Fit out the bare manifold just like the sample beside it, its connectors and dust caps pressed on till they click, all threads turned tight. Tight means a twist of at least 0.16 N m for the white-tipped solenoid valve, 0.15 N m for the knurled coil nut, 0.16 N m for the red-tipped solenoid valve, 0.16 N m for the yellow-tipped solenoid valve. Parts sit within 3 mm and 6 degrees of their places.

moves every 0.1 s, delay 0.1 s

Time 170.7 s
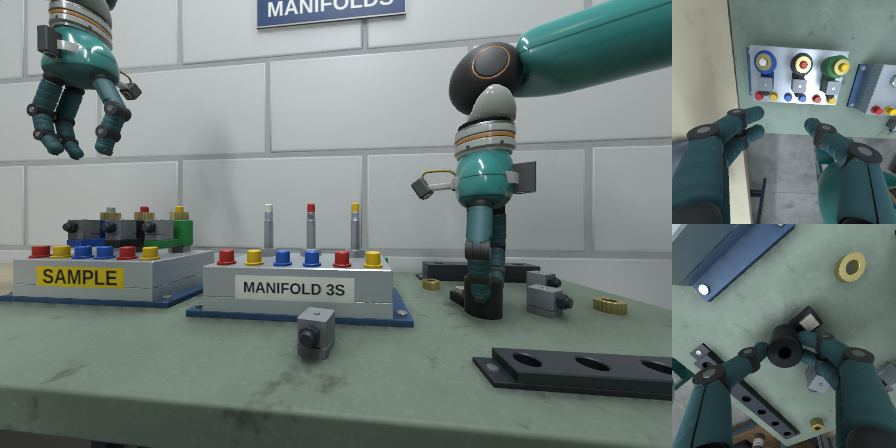C500 R544515311500600500561500579030t500476645i512523646m488523646e609449276 L410470325500600500600500491044t500532646i512470647m488470647e376442266 E506500

R500487500t500512496
R500487500i500490497m500489497
R500491500t500514495i500488496m500488496
Rt500516495i500487496m500487496
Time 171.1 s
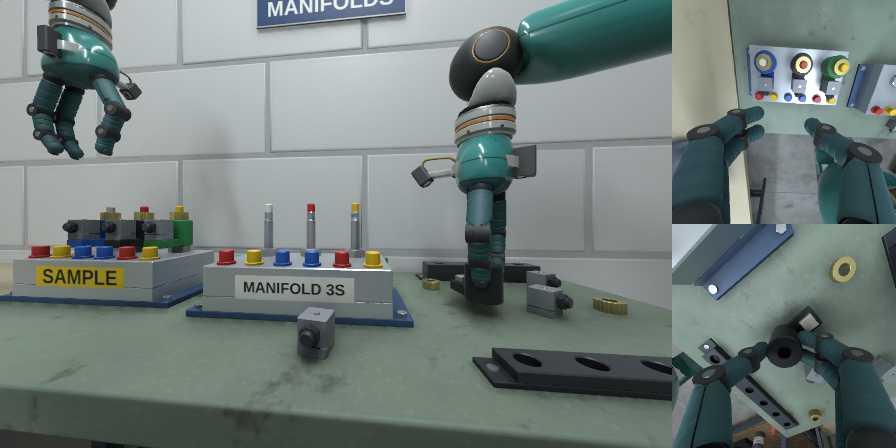C500 R544510311500600500561500579029t500476645i512522646m488523646e609447276 L410470325500600500600500491044t500532646i512470647m488470647e376442266 E506500

Rt500516494
hold
R500498500
R500491500
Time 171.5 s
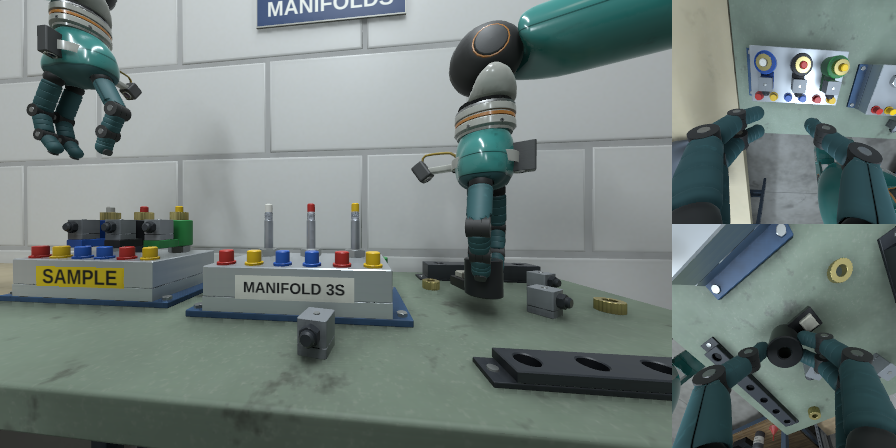C500 R544509311500600500561500579029t500476645i512522646m488523646e609447276 L410470325500600500600500491044t500532646i512470647m488470647e376442266 E506500

R499481500
R498467500501497500500
R495457501501492500500
R487455504500479500500e486482503
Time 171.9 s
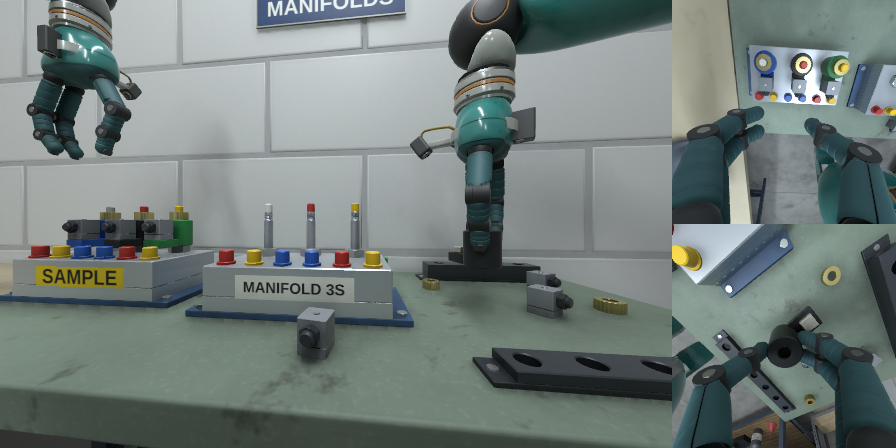C500 R544499311500600500559499581029t500476645i512522646m488523646e608444275 L410470325500600500600500491044t500532646i512470647m488470647e376442266 E506500

R479459506500464500500e477484510
R472470508500454500500e474492515
R469480510500448500500e470498519
R468486510500445500500e468501519
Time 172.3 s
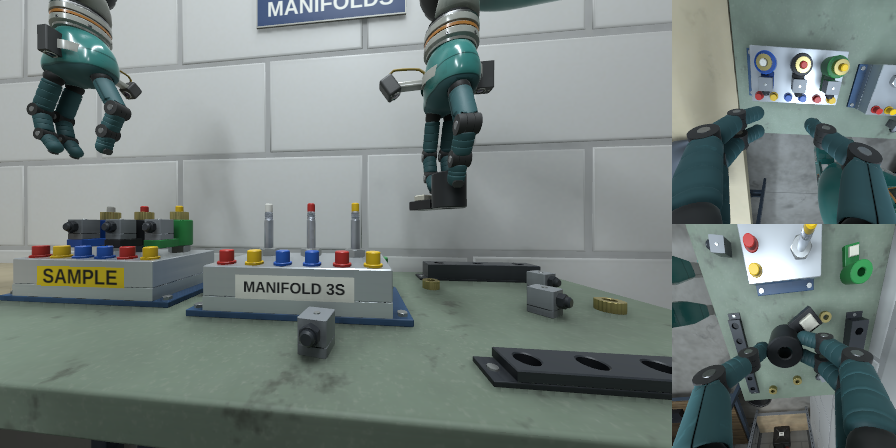C500 R534483314500600500506500600029t500476645i512522646m488523646e600438279 L410470325500600500600500491044t500532646i512470647m488470647e376442266 E506500

R467488510501445500500e468502517
R467488510501445500500e466502516
R468488510501445500500e466495511
R468488511501444500500e466491507
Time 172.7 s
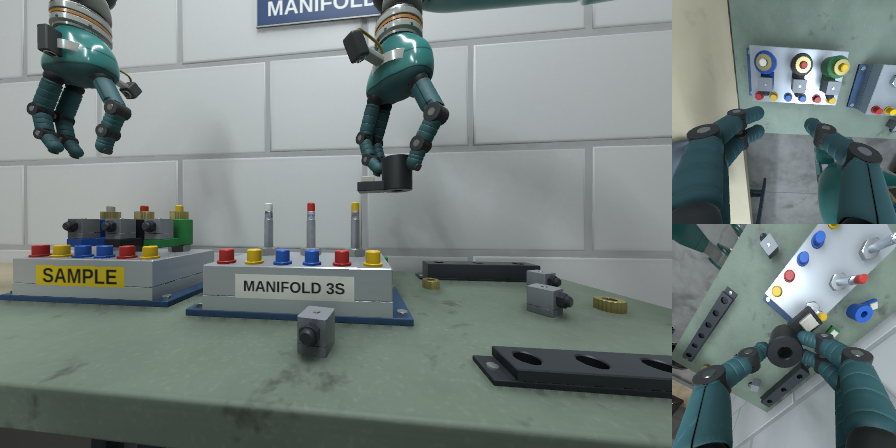C500 R517477320500600500423500564029t500476645i512522646m488523646e581438287 L410470325500600500600500491044t500532646i512470647m488470647e376442266 E506500

R468488511501445500500e465493506
R467488510500445501500e464490503
R467489510500445500500e462493502
R468488511501445500500e461498502
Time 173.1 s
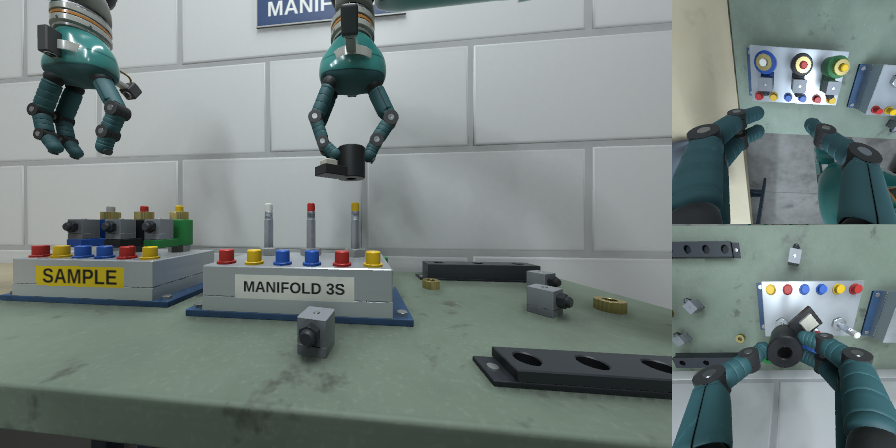C500 R505473324500600499400500496029t500476645i512522646m488523646e569435289 L410470325500600500600500491044t500532646i512470647m488470647e376442266 E506500

R469491510501448501500e462501502
R477503507501461501500
R486516504501476500500
R494521503500488500500
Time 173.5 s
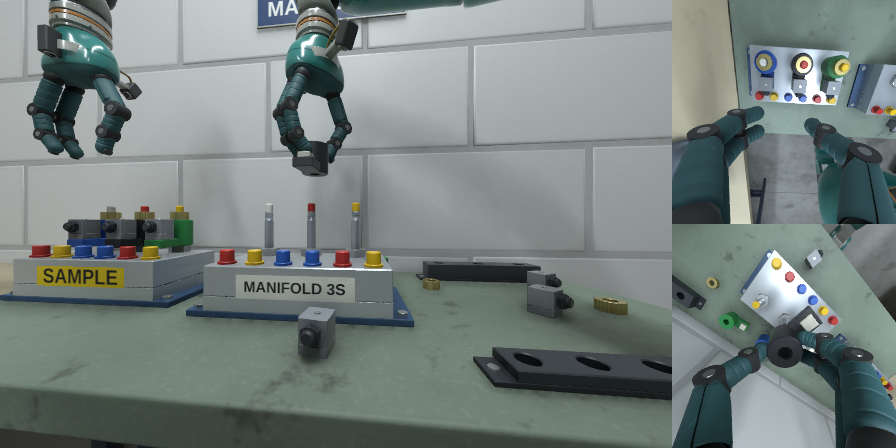C500 R493472328500600500424500435029t500476645i512522646m488523646e554436290 L410470325500600500600500491044t500532646i512470647m488470647e377442266 E506500

R499519501
R500511500
R500503500
hold
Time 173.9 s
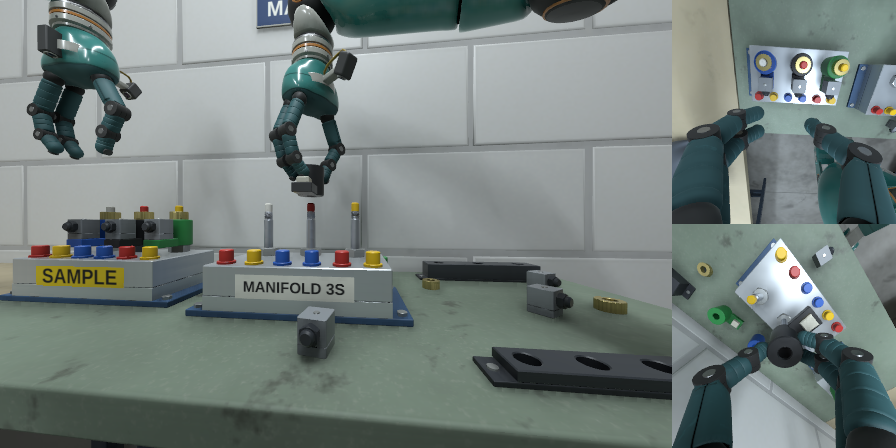C500 R492479328500600500428500430029t500476645i512522646m488523646e554440292 L410470325500600500600500491044t500532646i512470647m488470647e376442266 E506500

hold
hold
R501504500500499499500
R501509500500498499500
R500512500
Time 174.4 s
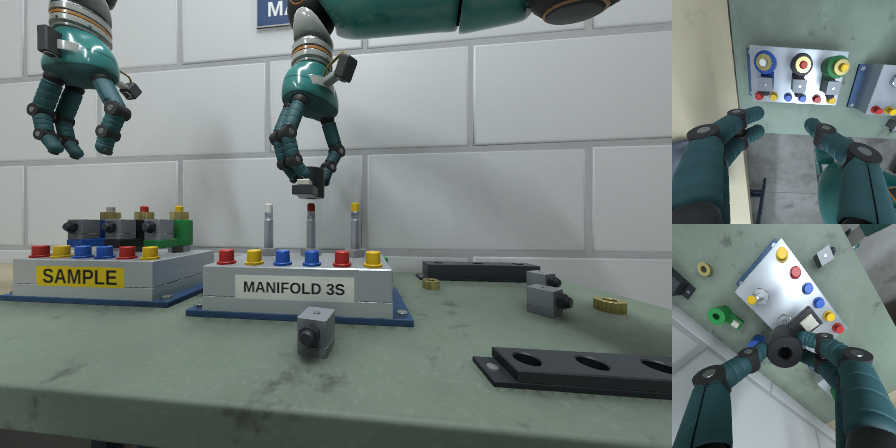C500 R493481328501600500429501429029t500476645i512522646m488523646e554441292 L410470325500600500600500491044t500532646i512470647m488470647e376442266 E506500

R501514500
R501518500
R500522500
R500525500e506511503
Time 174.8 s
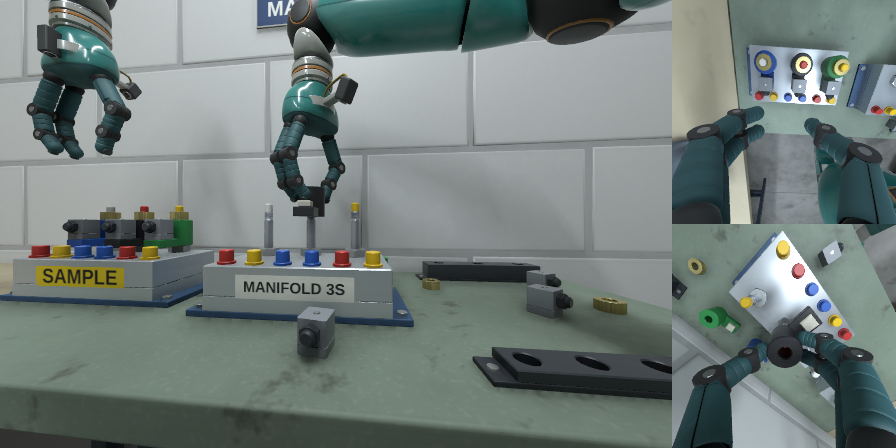C500 R493489328501600500430501429029t500476645i512522646m488523646e556446294 L410470325500600500600500491044t500532646i512470647m488470647e376442266 E506500

R500524500e504509503
R501518500e503506502
R501512500t500512496i500490497m500490497e502506502
Rt500504499i500497499m500496499e501503501
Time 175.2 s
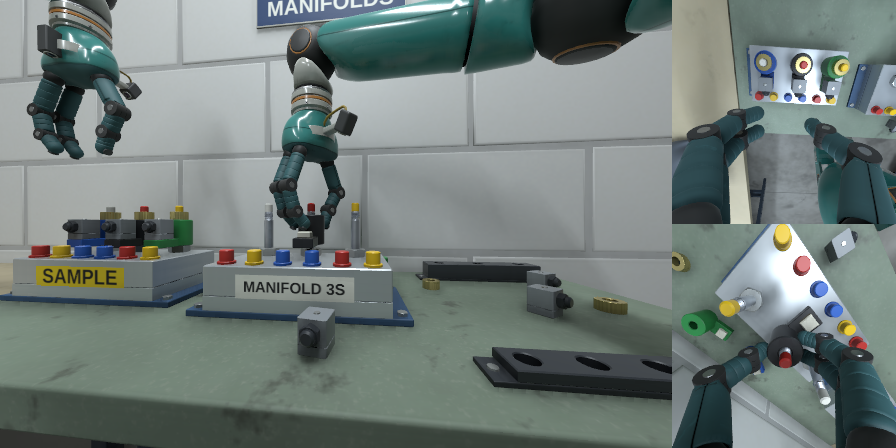C500 R493497328501600500430500429029t500476645i512522646m488523646e558448295 L410470325500600500600500491044t500532646i512470647m488470647e376442266 E506500

R500501500t500499500i500501500m500501500
Rt500498500i500502500m500502500
Rt500497500i500503500m500503500
Rt500496500i500504500m500504500
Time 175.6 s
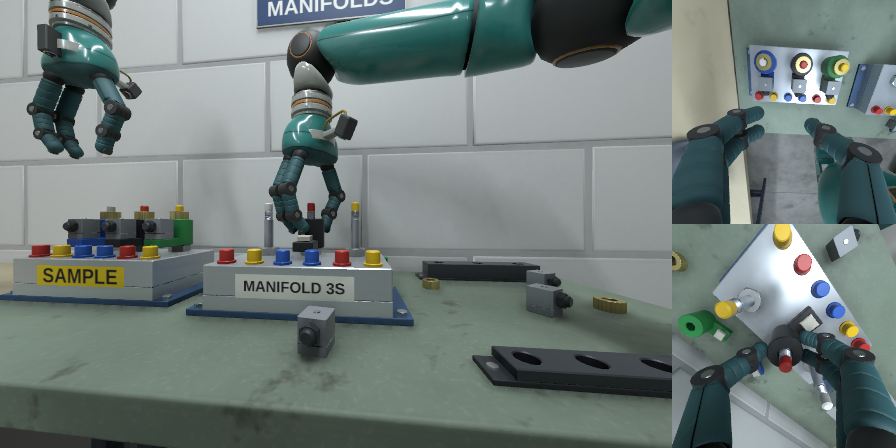C500 R493498328501600500430500429035t500473645i512525646m488526646e558449295 L410470325500600500600500491044t500532646i512470647m488470647e376442266 E506500

Rt500493500i500507500m500507500
Ri500506500
hold
Ri500502500
hold
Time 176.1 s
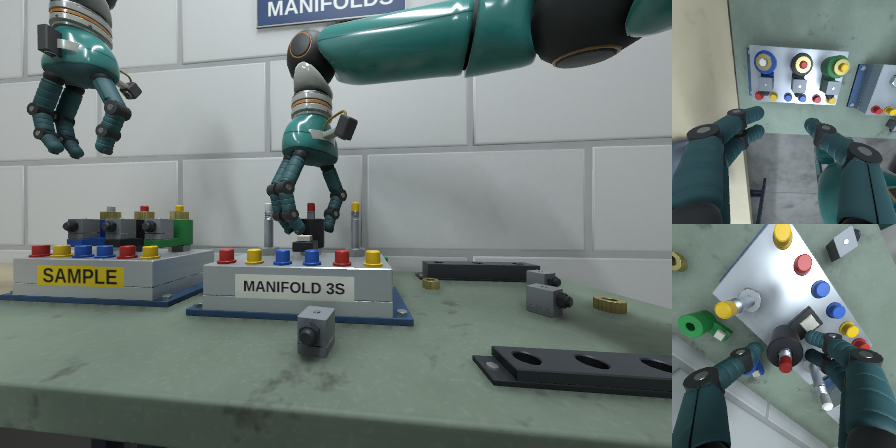C500 R493498328501600500430500429048t500467645i512532646m488532646e558449295 L410470325500600500600500491044t500532646i512470647m488470647e376442266 E506500

Ri500501500
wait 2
R500493500
R501484501500501500500
R503473502500504500500
R506466505500509500500
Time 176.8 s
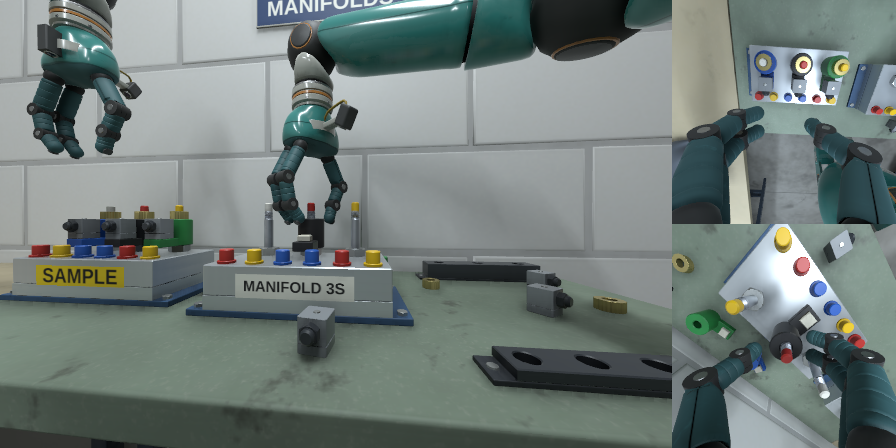C500 R493491328501600500428500431048t500467645i512532646m488532646e557446294 L410470325500600500600500491044t500532646i512470647m488470647e376442266 E506500

R514472512500521500500
R523486519500534500500
R529501525500543500500e513498499
R532511527500548500500e515501500
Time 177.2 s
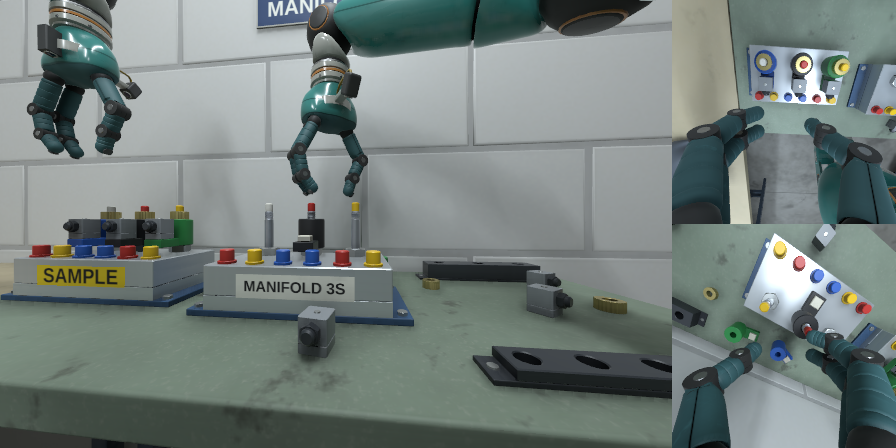C500 R500484335501600499407500463048t500467645i512532646m488532646e558442293 L410470325500600500600500491044t500532646i512470647m488470647e376442266 E506500

R533514527500550500500e515505501
R533516527500549500500e513508502
R530518525500545500500e512509501
R526522522501539500500e511511502
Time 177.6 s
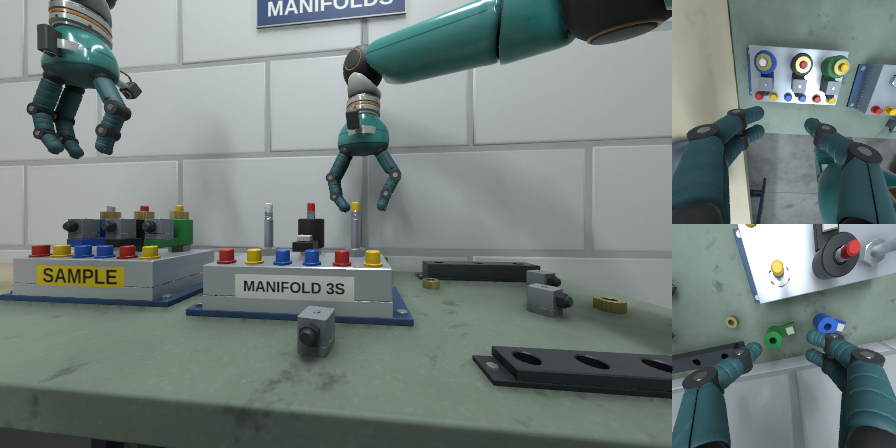C500 R515490346500600499406501535048t500467645i512532646m488532646e564444293 L410470325500600500600500491044t500532646i512470647m488470647e376442266 E506500

R516531514501525500500e511516503
R507537506500511500500e508517504
R502530501500503500500
R500519500
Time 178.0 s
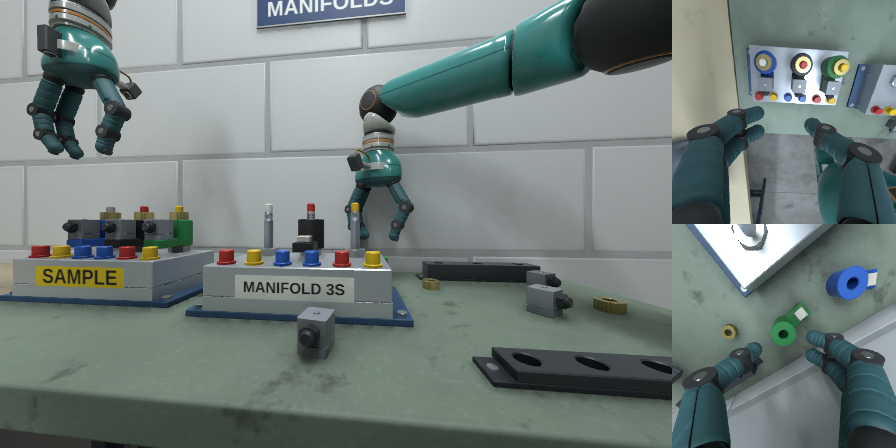C500 R521505351500600500422500563048t500467645i512532646m488532646e569452295 L410470325500600500600500491044t500532646i512470647m488470647e376442266 E506500

R499509500
R499503500500500500500
hold
R500500500
hold
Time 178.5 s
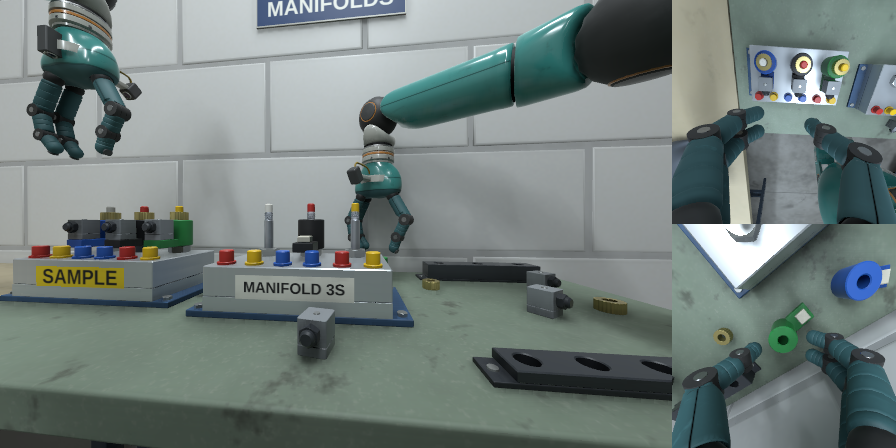C500 R521508351500600500422500563048t500467645i512532646m488532646e569453295 L410470325500600500600500491044t500532646i512470647m488470647e376442266 E506500

hold
R501507499
R502515498t500504500i500496500m500496500
R502518499i500495500m500495500
R501516500t500504500
R500510500t500504500i500495500m500495500
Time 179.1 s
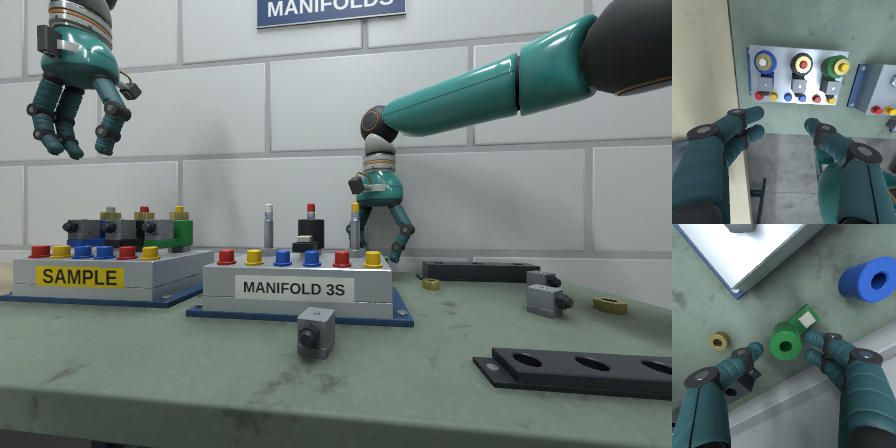C500 R521514351500600500422500563042t500470645i512529646m488529646e571457296 L410470325500600500600500491044t500532646i512470647m488470647e376442266 E506500

Rt500504500i500495500m500495500
Rt500504500i500495500m500495500
Rt500504500i500495500m500495500
Rt500504500i500495500m500500501
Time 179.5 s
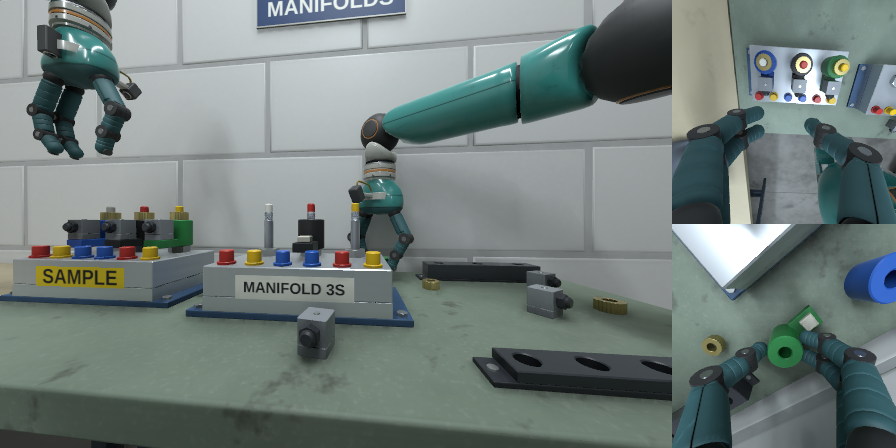C500 R521515351500600500422500562033t500474645i512524647m488524647e571457296 L410470325500600500600500491044t500532646i512470647m488470647e376442266 E506500

Rt500503499i500498499m500498499
Rt500509497i500493498m500492498
Rt500516495i500488496m500487496
Rt500516494i500487496m500487496
R500499500t500517494i500487496m500487496
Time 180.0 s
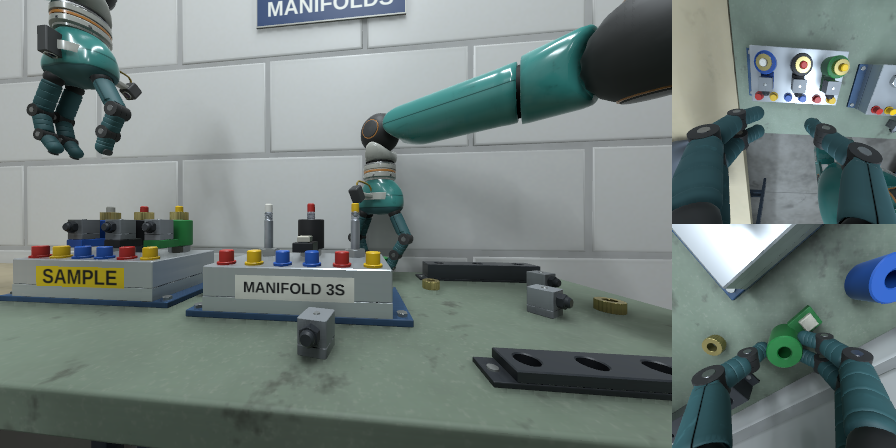C500 R521515351500600500422500562029t500476645i512522646m488522646e571457296 L410470325500600500600500491044t500532646i512470647m488470647e376442266 E506500

R500494500m500486496
R499489500
R499486500i500486496
R500487500
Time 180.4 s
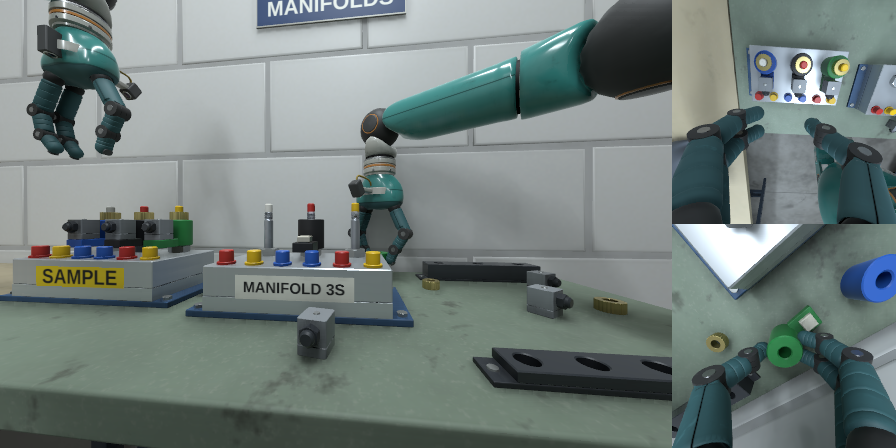C500 R521512351500600500422500562029t500476645i512522646m488522647e571456295 L410470325500600500600500491044t500532646i512470647m488470647e376442266 E506500

R500492500
R500497500
R500499500
hold
R500498500
R500492500
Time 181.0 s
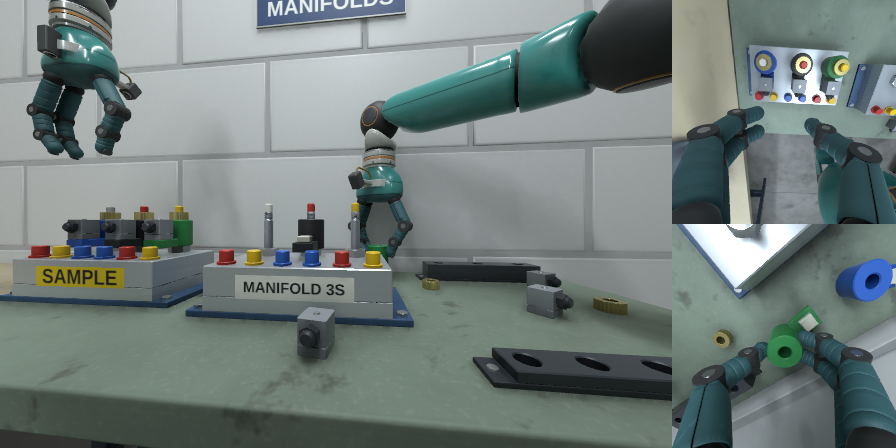C500 R521510351500600500422500562029t500476645i512522647m488522647e571455295 L410470325500600500600500491044t500532646i512470647m488470647e376442266 E506500

R500483500
R499469499500498500500e495483497 Le500500500
R498459497500495500500e493477495
R496455491500486500500e495477494
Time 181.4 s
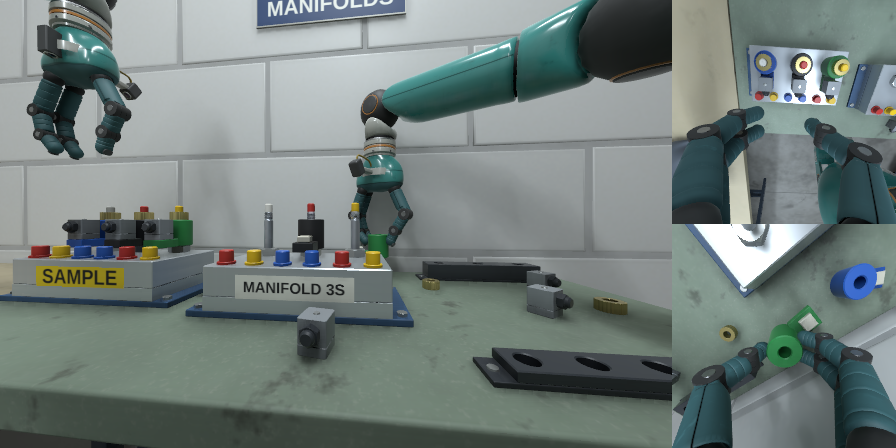C500 R521502351500600500421500562029t500476645i512522647m488522647e569451295 L410470325500600500600500491044t500532646i512470647m488470647e376442266 E506500

R493456485500476500500e496479494
R489460478500463500500e498481494
R485467471500453500500e501486495
R484472469500449500500e501487495
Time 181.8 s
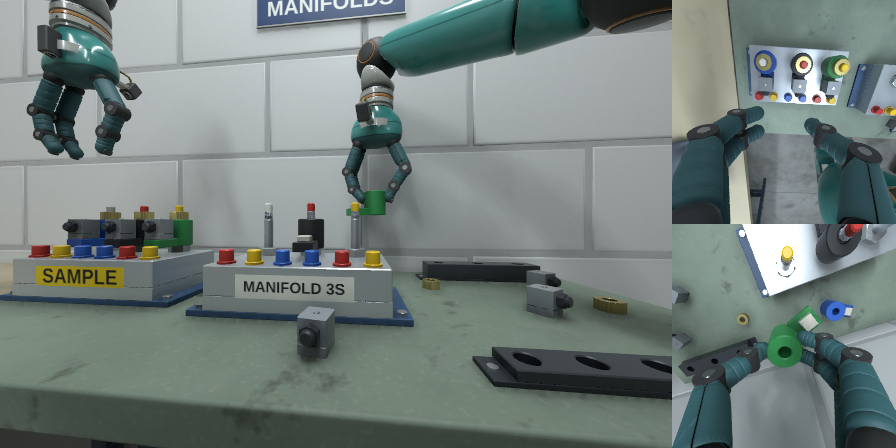C500 R517482343500600500402500521029t500476645i512522647m488522647e568440291 L410470325500600500600500491044t500532646i512470647m488470647e376442266 E506500

R485476470500449500500e500487495
R485479471500452500500e500484493
R486484474500457500500e500488494
R491499482500469500500e503498498
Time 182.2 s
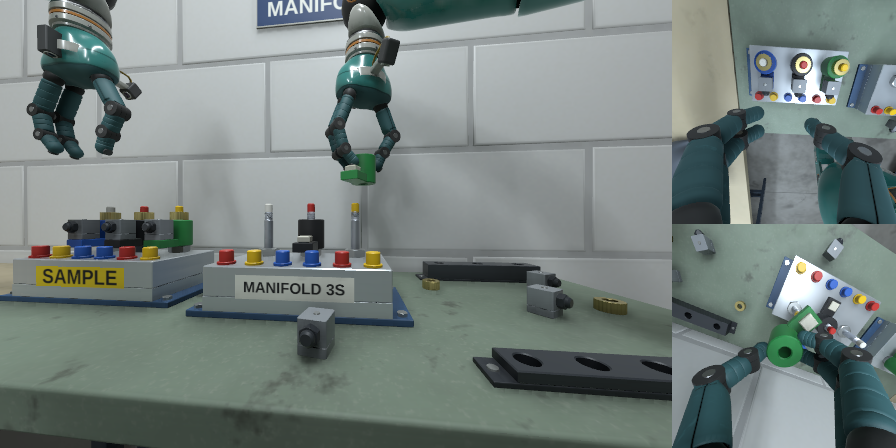C500 R511473331500600500410500456029t500476645i512522647m488522647e569436289 L410470325500600500600500491044t500532646i512470647m488470647e376442266 E506500

R495515491500483500500e505507502
R498520497500493500500e505508503
R500517499
R500509500
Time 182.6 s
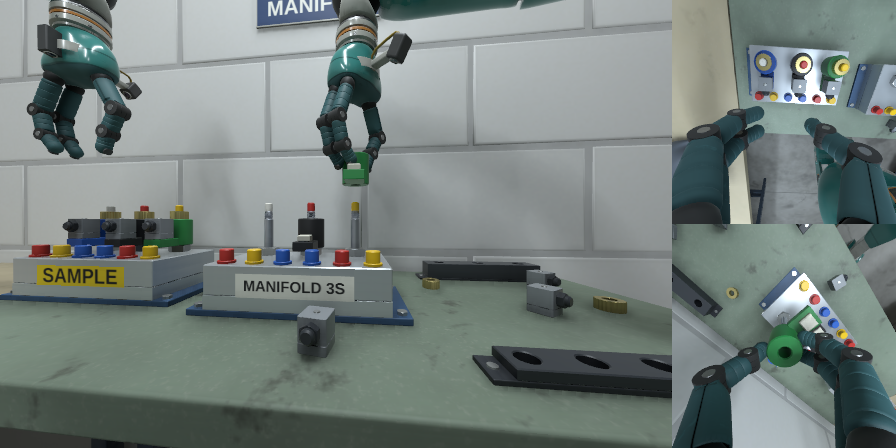C500 R508476326500600500428501430029t500476645i512522647m488522647e570436290 L410470325500600500600500491044t500532646i512470647m488470647e376442266 E506500

hold
R500500500
hold
R500500500
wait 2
R501503500498499502500
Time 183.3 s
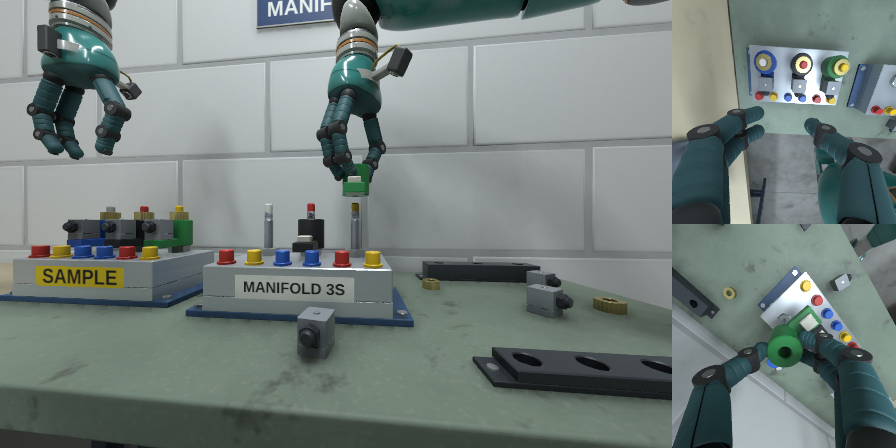C500 R508479326500600500428500430029t500476645i512522647m488522647e571438290 L410470325500600500600500491044t500532646i512470647m488470647e376442266 E506500

R501507501496498503500
R501509501
R499510500
R499512500
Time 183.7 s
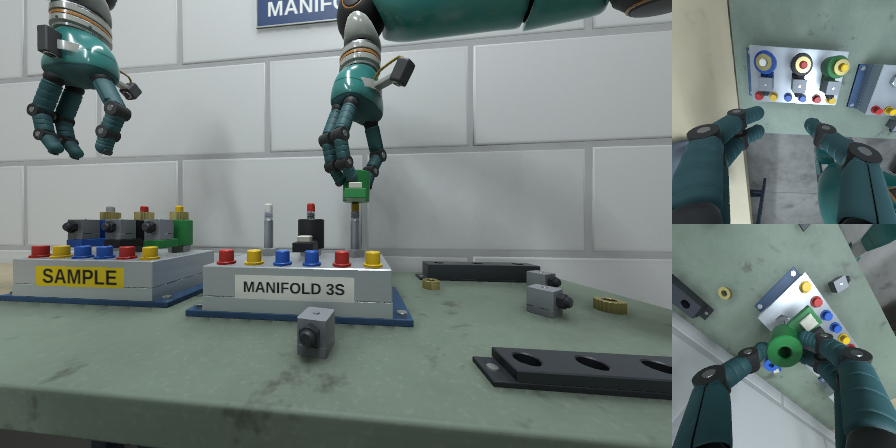C500 R509482326498600497430496429029t500476645i512522647m488522647e572441291 L410470325500600500600500491044t500532646i512470647m488470647e376442266 E506500

R500514500
R501518500
R500522500
R500522500
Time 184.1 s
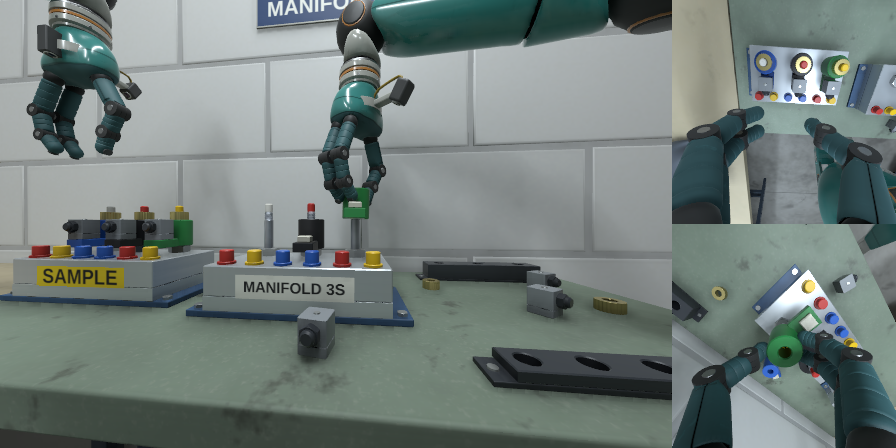C500 R509489326498600497430496429029t500476645i512522647m488522647e573444292 L410470325500600500600500491044t500532646i512470647m488470647e376442266 E506500

R500519500
R501514500
R501510500t500512497i500490497m500490497e502502500
Rt500504499i500496499m500496499
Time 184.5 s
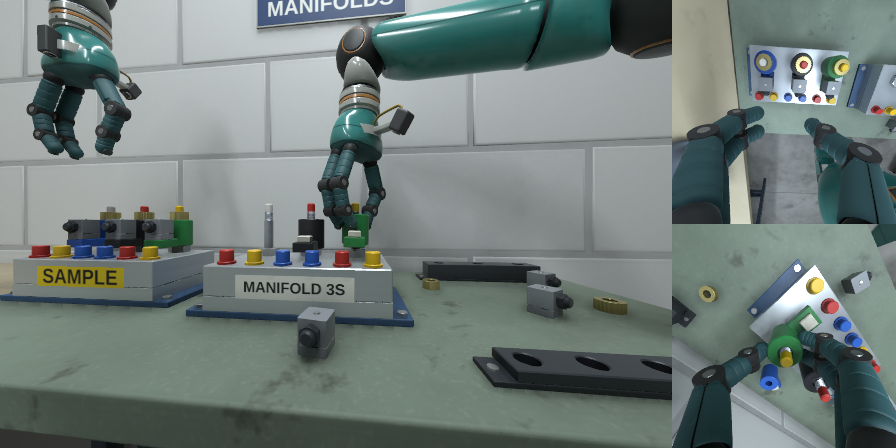C500 R508498326498600497430496429029t500476645i512522647m488522647e575448293 L410470325500600500600500491044t500532646i512470647m488470647e376442266 E506500

Rt500499500i500501500m500501500
Rt500498500i500502500m500502500
Rt500497500i500503500m500503500
R500501500t500496500i500504500m500504500
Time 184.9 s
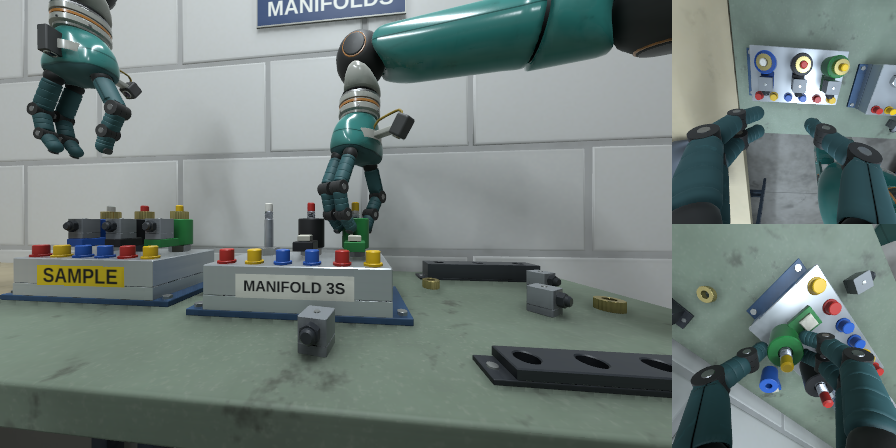C500 R509498326498600497430496429033t500474645i512525647m488525647e575448293 L410470325500600500600500491044t500532646i512470647m488470647e376442266 E506500

Rt500493500i500508499m500509499
R500500500i500507500m500507500
Rm500504500
Ri500502500
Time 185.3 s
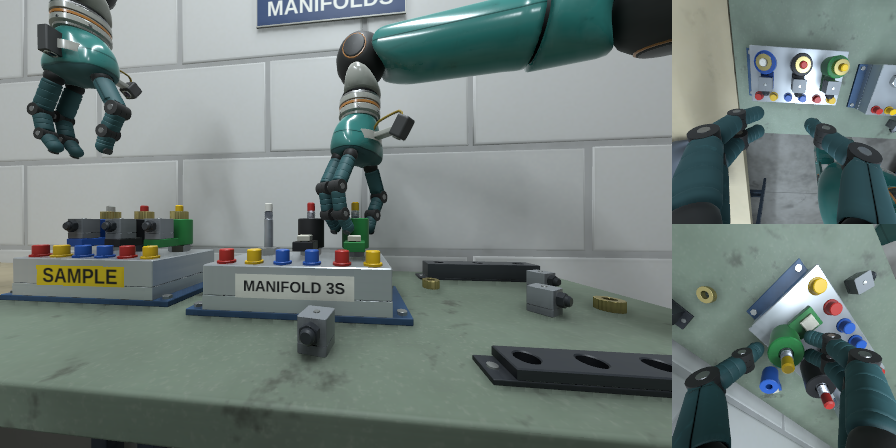C500 R509498326498600497430496429046t500468645i512531646m488532647e575448293 L410470325500600500600500491044t500532646i512470647m488470647e376442266 E506500

hold
hold
R500492500 L506502502500496500500t500502500i500497500m500497500
R501482500 L515505505500490500500
R507471498t500504500i500497500m500496500 L528508509500481500500
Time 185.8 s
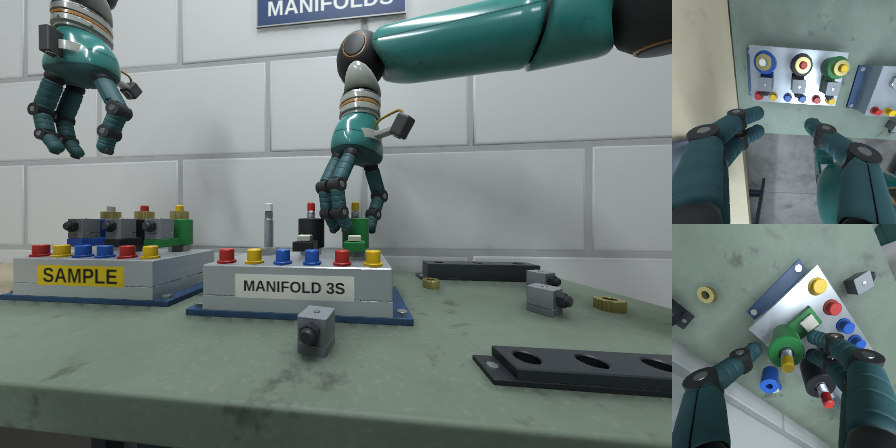C500 R509495326498600497430496429048t500467645i512533646m488532647e574446293 L412470326500600500600500495046t500533646i512469647m488469647e377441268 E506500

R516465496t500502500i500498500m500498500 L540511513500474500500
R533471494t500506499i500495499m500495499e525485488 L548514516500468500500
R548482490t500499500i500499500m500501500e541490483 L552516517500465500500
R557489488500500499500m500501500 L554516518500464499500
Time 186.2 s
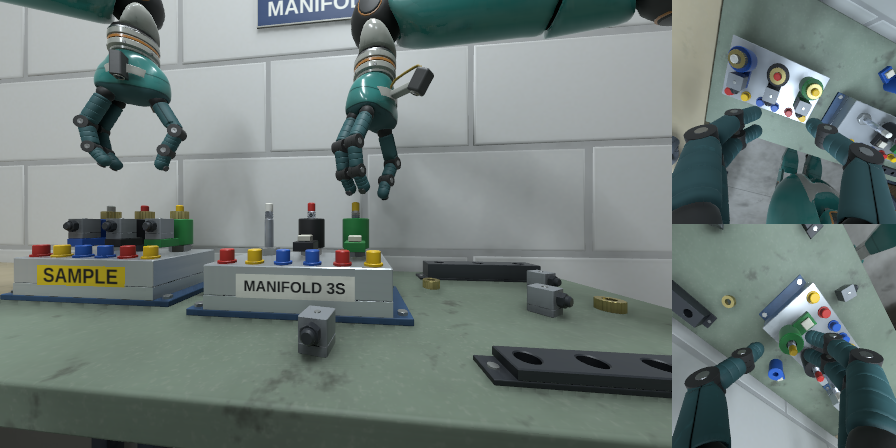C500 R519483324498600497429496429041t500471645i512530646m488529646e585441287 L430476332500600500593500536049t500533646i512468647m488468647e387440279 E506500

R559491488501500499500 L554516518500463499500
R559492488 L553516518500463499500e536494527
R560492488 L552516518500463500500
R560492488e539500468 L553515517500464500500
